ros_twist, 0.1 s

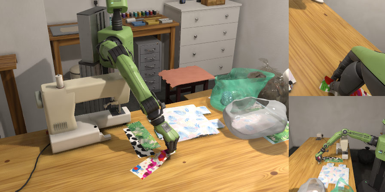R 599 -548 805, 4 7 -100, 93 -37 1, 0, tips 16 32 123, 21 45 124, 3 45 124, -12 47 121. Camera 937 -1597 1649, -36 81 -46, 92 40 -1

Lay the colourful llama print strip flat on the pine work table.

twist: {linear: {x: -0.006, y: 0.003, z: 0.108}, angular: {x: 0.00, y: 0.00, z: 0.00}}
gripper: {position: 0.000}
thumb: {thumb_x: 0.000, thumb_y: 0.000, thumb_z: 0.000}
index: {index_x: 0.000, index_y: 0.000, index_z: 0.000}
middle: {middle_x: 0.000, middle_y: 0.000, middle_z: 0.000}
ring: {ring_x: 0.000, ring_y: 0.000, ring_z: 0.000}
